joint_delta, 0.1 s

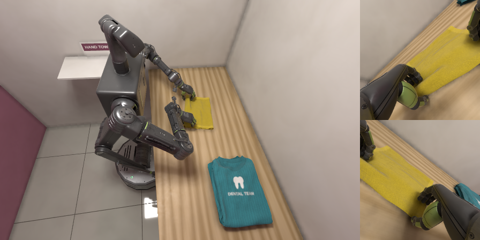R joints 59 14 -104 112 13 -92 105, 373 37 28, 9 4 -100, 100 2 9, 46, tips 15 16 124, 21 77 125, 4 77 126, -12 78 122, -28 79 109. L joints 4 64 -38 126 15 -52 58, 387 256 29, 9 -4 -99, -99 11 -10, 42, tips 15 -18 124, 21 -76 125, 4 -76 125, -13 -76 122, -27 -78 109. Torso joints 461. Base. Camera 233 -625 1020, 7 56 -82, 100 -2 7

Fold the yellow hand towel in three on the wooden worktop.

R497501499496497504500501t500500500i500500500m500500500r500500500l500500500 L496496500496492504501499t500501500i500500500m500500500l500500500 B500500500
